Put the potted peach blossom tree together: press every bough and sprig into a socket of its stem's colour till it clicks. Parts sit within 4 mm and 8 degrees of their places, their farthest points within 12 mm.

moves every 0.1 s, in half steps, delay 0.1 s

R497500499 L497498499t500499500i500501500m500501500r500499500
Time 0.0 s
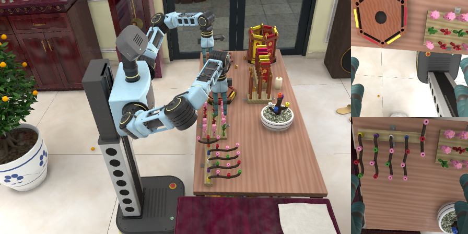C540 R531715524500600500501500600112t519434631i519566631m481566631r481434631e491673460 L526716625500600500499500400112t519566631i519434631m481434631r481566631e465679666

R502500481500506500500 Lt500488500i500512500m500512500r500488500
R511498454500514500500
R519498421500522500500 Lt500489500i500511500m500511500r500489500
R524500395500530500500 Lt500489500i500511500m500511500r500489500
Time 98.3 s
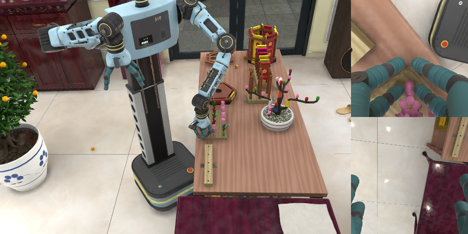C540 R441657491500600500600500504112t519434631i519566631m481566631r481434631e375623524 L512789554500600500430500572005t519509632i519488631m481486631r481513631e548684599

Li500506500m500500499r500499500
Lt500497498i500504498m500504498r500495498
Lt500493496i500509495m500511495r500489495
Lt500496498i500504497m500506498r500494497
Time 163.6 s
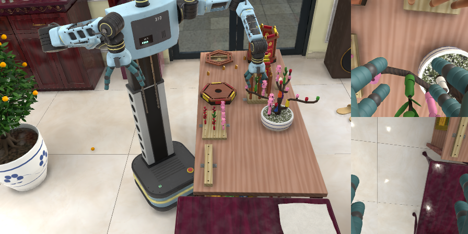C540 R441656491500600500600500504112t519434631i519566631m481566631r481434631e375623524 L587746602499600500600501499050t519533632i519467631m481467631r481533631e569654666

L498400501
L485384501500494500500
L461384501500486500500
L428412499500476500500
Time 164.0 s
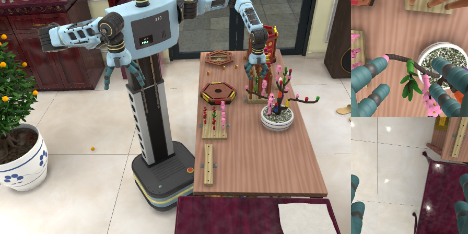C540 R441656491500600500600500504112t519434631i519566631m481566631r481434631e375623524 L587731602500600500600500500050t519533632i519467631m481467631r481533631e566652671

L395460496502470499500
L375508495502464499500
L365542493501462502500
L365560493499462503500
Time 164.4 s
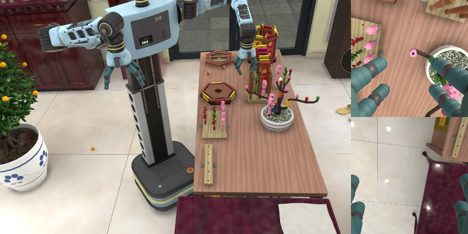C540 R441656491500600500600500504112t519434631i519566631m481566631r481434631e375623524 L571725601501600500599499517050t519533632i519467631m481467631r481533631e564651675

L368572494499462503500
L370578495499462503500
L371580496499460503500
L373582495498460501500e528534413
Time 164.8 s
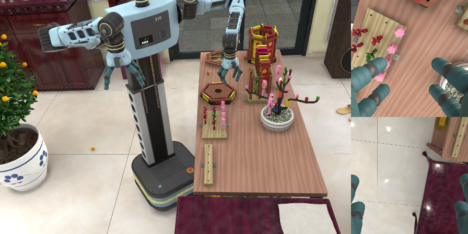C540 R441656491500600500600500504112t519434631i519566631m481566631r481434631e375623524 L548739599500600500592499540050t519533632i519467631m481467631r481533631e568655667

L376586496498460501500
L382588496500462500500
L386590496500462500500
L395588496499466503500
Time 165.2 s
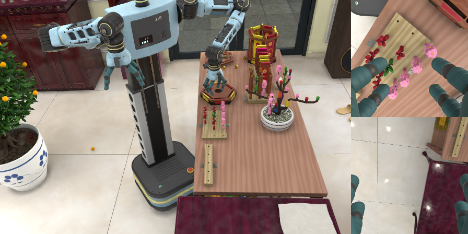C540 R441656491500600500600500504112t519434631i519566631m481566631r481434631e375623524 L531751598501600501582499557050t519533632i519467631m481467631r481533631e572660655

L410584498499472503500
L430574499498480501500
L453562501498488501500
L474544502
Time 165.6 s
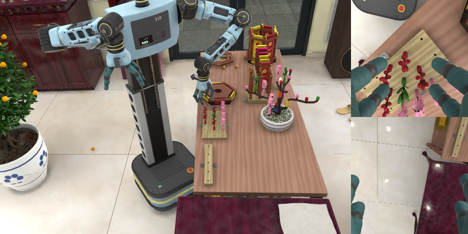C540 R441656491500600500600500504112t519434631i519566631m481566631r481434631e375623524 L517764597501600501573499568050t519533632i519467631m481467631r481533631e570672639

L487526502
hold
hold
hold
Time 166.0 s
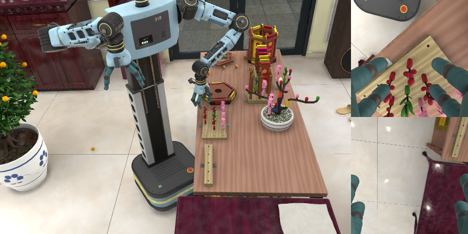C540 R441656491500600500600500504112t519434631i519566631m481566631r481434631e375623524 L515769597500600500572500569050t519533632i519467631m481467631r481533631e568676636

hold
hold
hold
L502500504
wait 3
L499520503t500495500i500505500m500505500r500495500
L499544503500498500500
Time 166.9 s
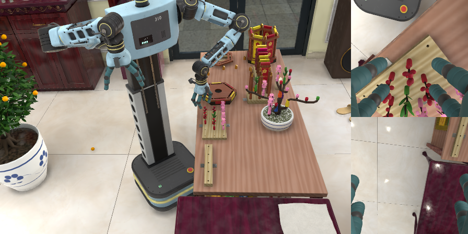C540 R441656491500600500600500504112t519434631i519566631m481566631r481434631e375623524 L515769597500600500572500569050t519533632i519467631m481467631r481533631e568676636

L499568503t500494500i500505500m500505500r500495500e485530478
L501580502t500494500i500505500m500505500r500494500e481534474
L501578502t500494500i500505500m500505500r500494500
L501570502t500494500i500505500m500506500r500494500
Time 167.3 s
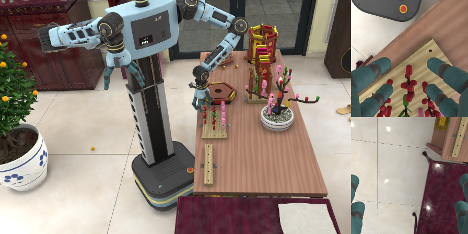C540 R441656491500600500600500504112t519434631i519566631m481566631r481434631e375623524 L515780597500600501571500570037t519526632i519472631m481473631r481527631e566681633

L499554503t500494500i500505500m500506500r500494500
L499538503t500494500i500505500m500506500r500494500
L499522503t500494500i500505500m500506500r500494500
Lt500494500i500505500m500506500r500494500
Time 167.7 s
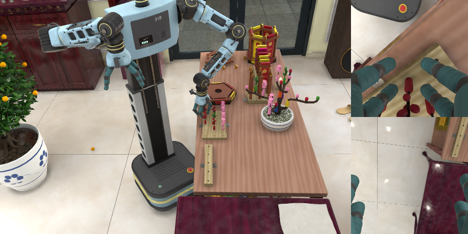C540 R441656491500600500600500504112t519434631i519566631m481566631r481434631e375623524 L515789598500600500571500570024t519518632i519478631m481480631r481520631e563685631

Lt500494500i500505500m500506500r500494500
Lt500494500i500505500m500506500r500494500
Lt500494500i500505500m500506500r500494500
Lt500494500i500505500m500506500r500494500
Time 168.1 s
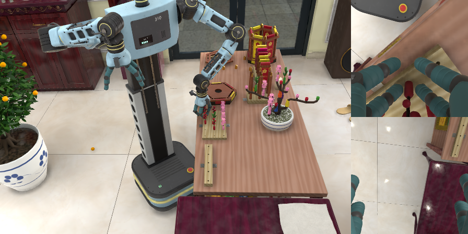C540 R441656491500600500600500504112t519434631i519566631m481566631r481434631e375623524 L515789598500600500571500570013t519512632i519483631m481485631r481514631e563685631

Lt500494500i500505500m500501500r500499500
Li500505500r500499499
Li500505500
Li500505500r500499499
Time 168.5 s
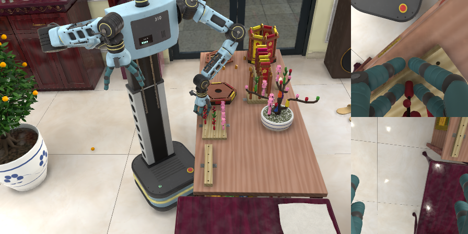C540 R441656491500600500600500504112t519434631i519566631m481566631r481434631e375623524 L515789598500600500571500570001t519505632i519488631m481487632r481512632e563685631

Lt500499499i500505500
Lt500498499m500502499
L500486500t500494497i500507497m500509497r500492497
L500464500t500495498i500505497m500507497r500494498
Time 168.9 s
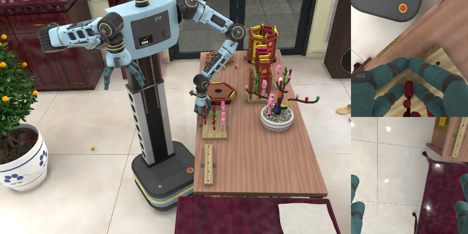C540 R441656491500600500600500504112t519434631i519566631m481566631r481434631e375623524 L515789598500600500571500570000t519505632i519492632m481487632r481512631e563685631

L503434501500498500500r500494498
L507408501500494500500m500506498
L519390497500486500500
L535384494500472500500i500505498e533432544
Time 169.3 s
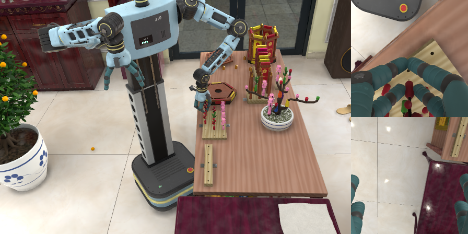C540 R441657491500600500600500504112t519434631i519566631m481566631r481434631e375623524 L516779597500600500570500571000t519504631i519491631m481488631r481512631e566681634

L553386490500462500500
L568394484500456500500i500504498
L578402482500452500500
L585408483500452500500
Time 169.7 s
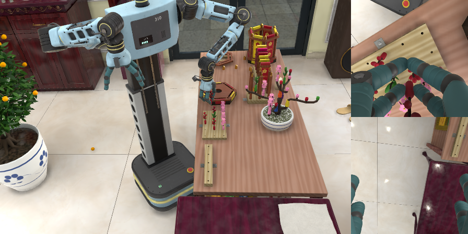C540 R441657491500600500600500504112t519434631i519566631m481566631r481434631e375623524 L524761595500600500554500584000t519504631i519491631m481488631r481512631e571670642

L589412481500450500500t500497499
L593416481500452500500
L597418479500450500500
L600422478501450497500i500504498
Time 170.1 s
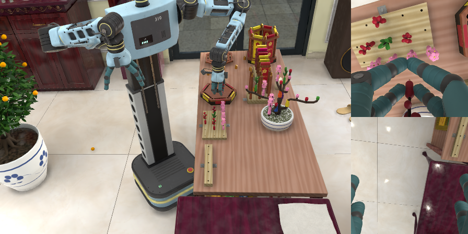C540 R441656491500600500600500504112t519434631i519566631m481566631r481434631e375623524 L539747592499600500530500595000t519504631i519491631m481488631r481512631e572661653

L600424478499450498500t500498498
L602426477500452500500
L602428477500452500500
L604430476500452500500
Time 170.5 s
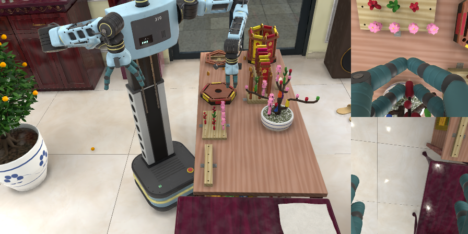C540 R441656491500600500600500504112t519434631i519566631m481566631r481434631e375623524 L555735588500600500503500600000t519504630i519491631m481488631r481512631e571656659

L605432478499452498500
L605434478499452498500
L605436478499452498500
L607438477500452500500
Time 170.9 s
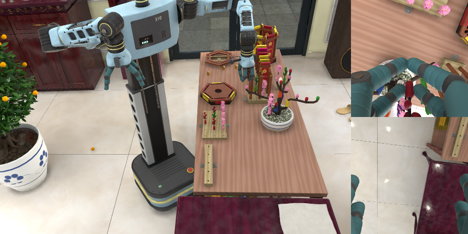C540 R441656491500600500600500504112t519434631i519566631m481566631r481434631e375623524 L575723584500600500473500596000t519504630i519491631m481488631r481512631e571653659

L608440476500452500500
L610444475502450499500
L610454475501452497500e511490450
L612464474501452497500e509490442
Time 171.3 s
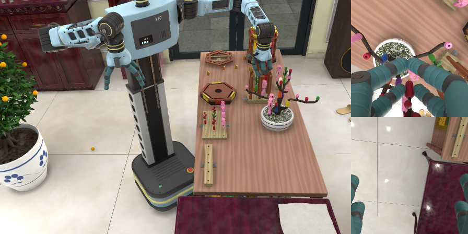C540 R441656491500600500600500504112t519434631i519566631m481566631r481434631e375623524 L593714580499600500448499586000t519504630i519491631m481488631r481512631e572652653

L605486478499458498500t500498499
L590512480499466498500i500503498
L566534485498478496500
L539544492500488496500i500503499
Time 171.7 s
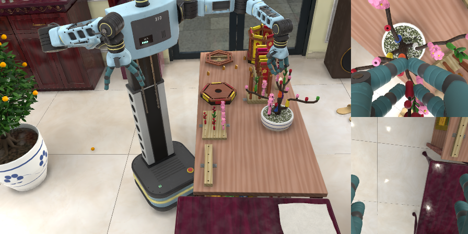C540 R441656491500600500600500504112t519434631i519566631m481566631r481434631e375623524 L607713576498600500433499574000t519504630i519491630m481488631r481512631e573652646

L517540498i500503499
hold
hold
hold
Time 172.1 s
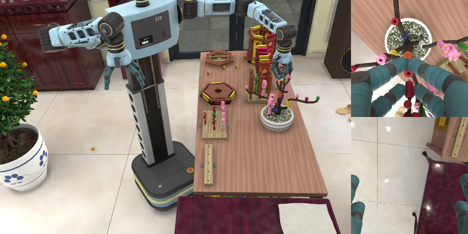C540 R441656491500600500600500504112t519434631i519566631m481566631r481434631e375623524 L611719576500600500430500572000t519504630i519491630m481488631r481512631e574654643

L498500501500500500500
L498500501
hold
hold
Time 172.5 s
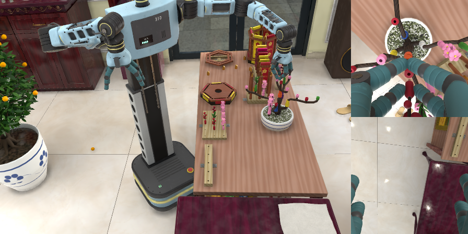C540 R441656491500600500600500504112t519434631i519566631m481566631r481434631e375623524 L611720576500600500430500572000t519504630i519491630m481488631r481512631e574654642

L496502500
L495504498
L496508497
L497510499
L498516501
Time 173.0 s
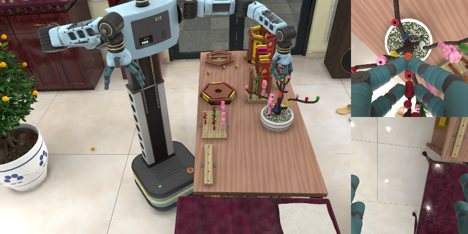C540 R441656491500600500600500504112t519434631i519566631m481566631r481434631e375623524 L610721575500600500430500572000t519504630i519491630m481488631r481512631e574654642

L499522503
L499532503
L496538502
L496532502
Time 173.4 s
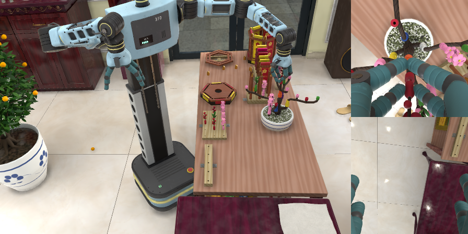C540 R441656491500600500600500504112t519434631i519566631m481566631r481434631e375623524 L610725575500600500430500572000t519504630i519491630m481488631r481512631e573656641

hold
hold
L499508503
L499498503i500504499
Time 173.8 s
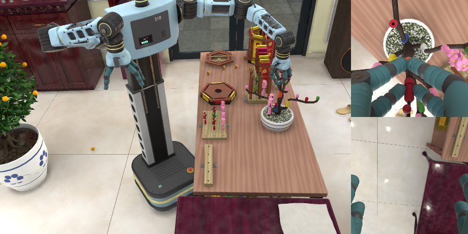C540 R441656491500600500600500504112t519434631i519566631m481566631r481434631e375623524 L610727575500600500430500572000t519504630i519491630m481488631r481511631e573656641

L499488503
L499488503
hold
hold
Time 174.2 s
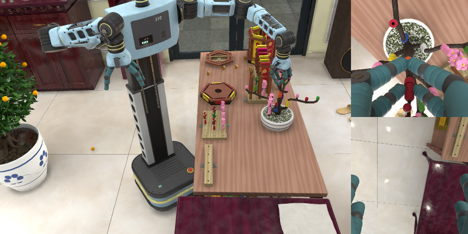C540 R441657491500600500600500504112t519434631i519566631m481566631r481434631e375623524 L610726575500600500430500572000t519504630i519491631m481488631r481512631e573656641

hold
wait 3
Lt500501500i500501499m500504498r500496498
Lt500513502i500490501m500494500r500506500
Lt500526501i500478501m500483500r500517500
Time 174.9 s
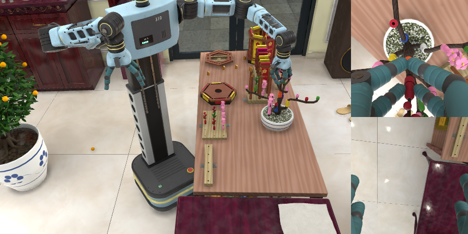C540 R442656491500600500600500504112t519434631i519566631m481566631r481434631e375623524 L610726575500600500430500572000t519504630i519491631m481488632r481512632e573656641

Lt500528501i500476501m500480500r500520500
Lt500519499i500482500
hold
hold
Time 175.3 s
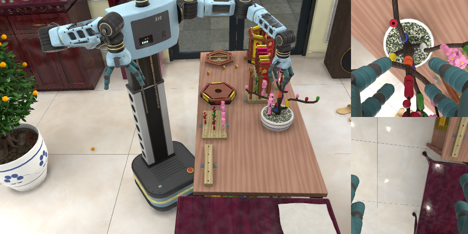C540 R441656491500600500600500504112t519434631i519566631m481566631r481434631e375623524 L610725575500600500430500572049t519533632i519468632m481470632r481531632e573656641

hold
L496486502t500499500i500501500
L496462502
L498432501
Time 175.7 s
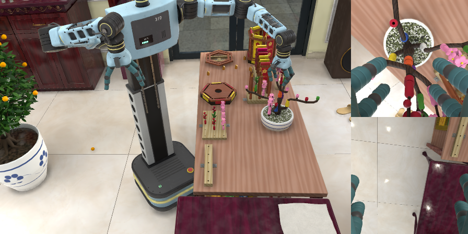C540 R441656491500600500600500504112t519434631i519566631m481566631r481434631e375623524 L610725575500600500430500572051t519534631i519466631m481467632r481533632e574656641

L498402501
L486388507502496499500e503466510
L464388518504492500500
L438418533508488498500
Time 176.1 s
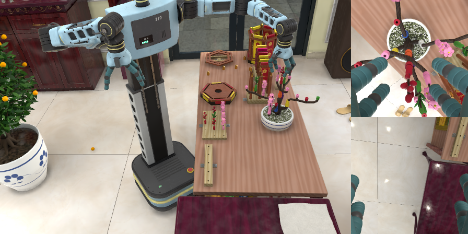C540 R441656491500600500600500504112t519434631i519566631m481566631r481434631e375623524 L610710575500600500430500571050t519533631i519467631m481467632r481533632e574652643

L411468546510484497500
L396518556512480497500
L389552559512478497500
L389572559512478497500
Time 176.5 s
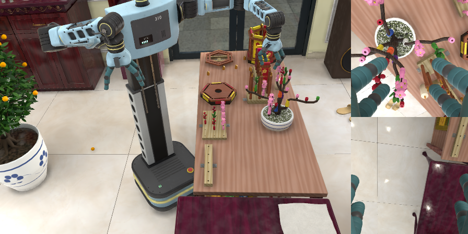C540 R441656491500600500600500504112t519434631i519566631m481566631r481434631e375623524 L596705582503600505423499564050t519533631i519467632m481467632r481533632e573650652

L390584556512478497500
L390590554512478497500
L392592553512478497500
L395594554512478497500
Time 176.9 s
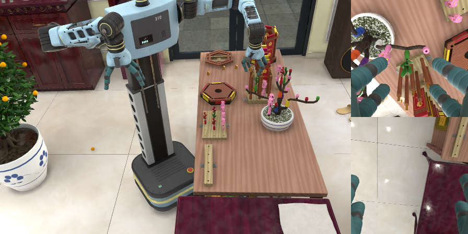C540 R441656491500600500600500504112t519434631i519566631m481566631r481434631e375623524 L577720592505599513415497553050t519533631i519467632m481467632r481533632e571652660

L399596552512480497500
L402598550511480495500
L406602548511480495500
L411606546508478494500e507526468
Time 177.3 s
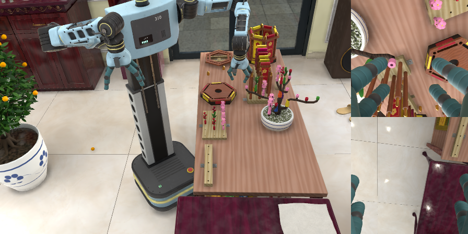C540 R441656491500600500600500504112t519434631i519566631m481566631r481434631e375623524 L564734599506598519410497544050t519533631i519467632m481467632r481533632e571655660

L415610544508478494500e507534459
L424614540508480494500e505544446
L434618534508482494500e501552439
L451616526506484495500
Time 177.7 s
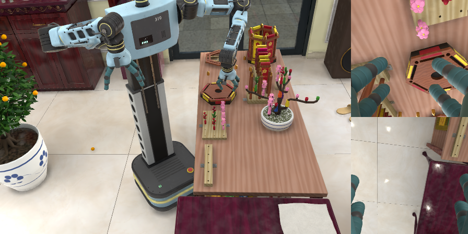C540 R441656491500600500600500504112t519434631i519566631m481566631r481434631e375623524 L550752605507597525406499533050t519533631i519467632m481467632r481533632e572660654

L467608519505490496500
L480592510
L489574505
L495550503
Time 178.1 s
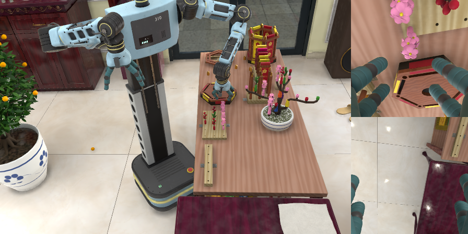C540 R441656491500600500600500504112t519434631i519566631m481566631r481434631e375623524 L545769608508595529404500528050t519533631i519467632m481467632r481533632e571669645

L497528504
L499512503
hold
hold
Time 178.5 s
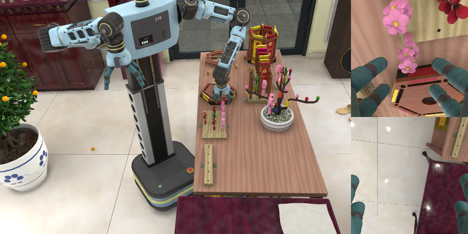C540 R441656491500600500600500504112t519434631i519566631m481566631r481434631e375623524 L545774608508596528404500528050t519533631i519467632m481467632r481533632e570672643

hold
L500514500500498500500t500495500i500505500m500505500r500495500
L502530499
L502546499t500495500i500506500m500506500r500494500
L501552502t500495500i500506500m500506500r500494500
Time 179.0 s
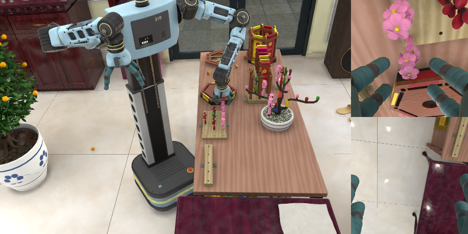C540 R441656491500600500600500504112t519434631i519566631m481566631r481434631e375623524 L545777608508596528404500527043t519529631i519471632m481471632r481530632e570673642

L501552502t500495500i500506500m500506500r500494500
L499546503t500495500i500506500m500506500r500494500e490522476
L498536501t500495500i500506500m500506500r500494500
L498526501t500495500i500506500m500506500r500494500
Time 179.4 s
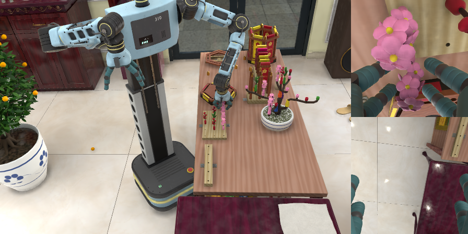C540 R441656491500600500600500504112t519434631i519566631m481566631r481434631e375623524 L545785608508596529404500527031t519524631i519477632m481477632r481523632e568677638

Lt500495500i500506500m500506500r500494500
L499508503t500495500i500506500m500506500r500494500
L499502503t500495500i500506500m500506500r500494500
Lt500495500i500506500m500506500r500494500
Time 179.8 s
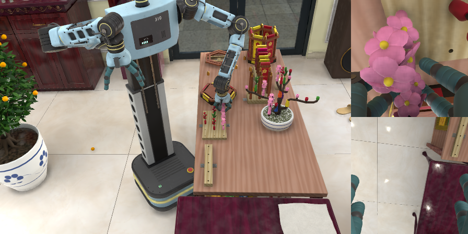C540 R441656491500600500600500504112t519434631i519566631m481566631r481434631e375623524 L545788608508596528404500527018t519518631i519484632m481484632r481517632e567679637

Lt500495500i500506500m500506500r500494500
Lt500495500i500506500m500506500r500494500
Lt500497500i500504500m500506500r500494500
Lt500500499i500501499m500506499r500494499
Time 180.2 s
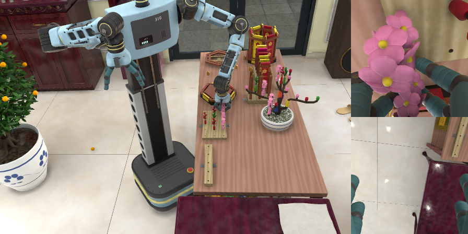C540 R441656491500600500600500504112t519434631i519566631m481566631r481434631e375623524 L545788608508596528404500527008t519513632i519488632m481491632r481509632e567679637

Lt500496499i500508497m500505498r500495498
Lt500490496i500515493m500511494r500489494
Lt500485494i500522489m500518490r500482490
Lt500485493i500523488m500519489r500481489
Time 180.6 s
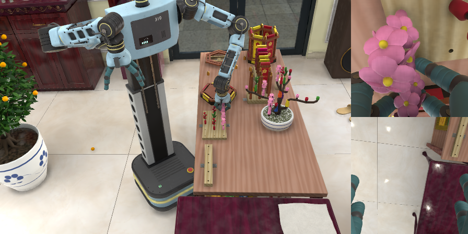C540 R441656491500600500600500504112t519434631i519566631m481566631r481434631e375623524 L545788608508596528404500527006t519512631i519490632m481494631r481506631e567679637

L498486501
L498464501
L499434503
L499404503
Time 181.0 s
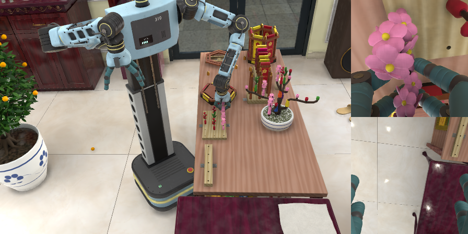C540 R441656491500600500600500504112t519434631i519566631m481566631r481434631e375623524 L545785608508596528404500527004t519510630i519490631m481495630r481505630e568678637

L501380502
L501366502
L499358503
L499354503
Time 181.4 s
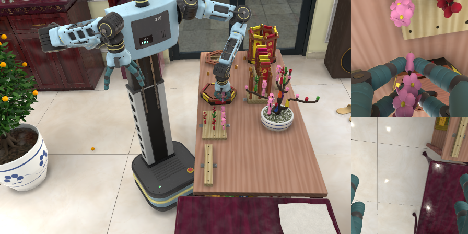C540 R441656491500600500600500504112t519434631i519566631m481566631r481434631e375623524 L545766608508596528404500527004t519510630i519490631m481495630r481505630e571669645

L510356502500504500500
L528360502502506499500
L553372503502508499500
L578386504502510499500
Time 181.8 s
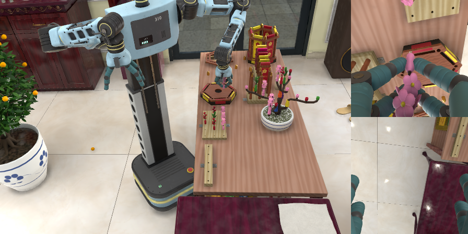C540 R441656491500600500600500504112t519434631i519566631m481566631r481434631e375623524 L548744608508596527404500529004t519510630i519490631m481495630r481505630e571660656

L600402504503510501500
L616416505503510501500
L627426505502510499500
L631434505500510500500
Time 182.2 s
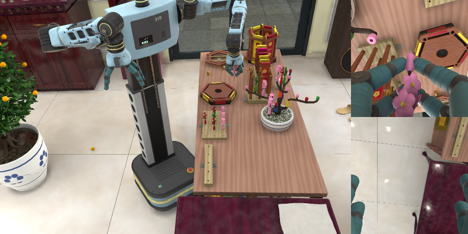C540 R441656491500600500600500504112t519434631i519566631m481566631r481434631e375623524 L564728608509596527406500534004t519510630i519490631m481495630r481505630e569654665

L633442504500510500500
L635448503500512500500
L638454504501512497500
L640458503501512497500
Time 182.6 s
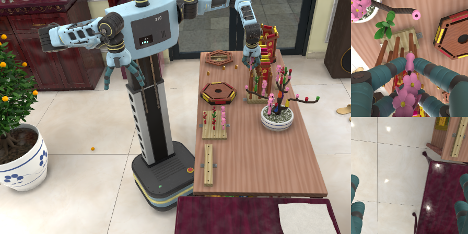C540 R441656491500600500600500504112t519434631i519566631m481566631r481434631e375623524 L585719608510596526408499539004t519510630i519490631m481495630r481505630e568652668

L640464505501510497500
L642468504499510498500
Re504500498 L642478504499510498500e516496452
L644488503501512497500
